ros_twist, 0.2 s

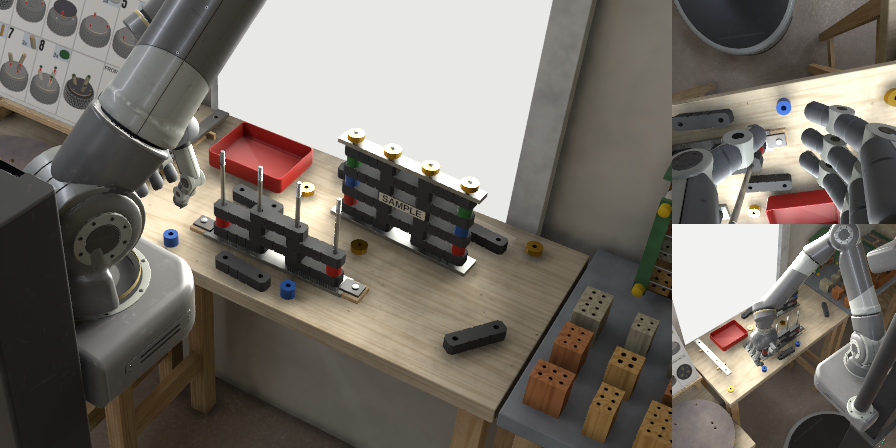R 416 197 959, 0 -1 -100, 17 99 -1, 37, tips 0 -31 176, 30 29 178, 0 29 178, -30 29 178. Base. Camera -554 -716 1975, 66 40 -63, 56 -83 6

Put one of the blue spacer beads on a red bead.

twist: {linear: {x: -0.001, y: 0.004, z: -0.176}, angular: {x: 0.01, y: -0.02, z: 0.04}}
gripper: {position: 0.037}
thumb: {thumb_x: 0.000, thumb_y: 0.000, thumb_z: 0.000}
index: {index_x: 0.000, index_y: 0.000, index_z: 0.000}
middle: {middle_x: 0.000, middle_y: 0.000, middle_z: 0.000}
ring: {ring_x: 0.000, ring_y: 0.000, ring_z: 0.000}
cmd_vel: {linear: {x: 0.000, y: 0.000}, angular: {z: 0.00}}
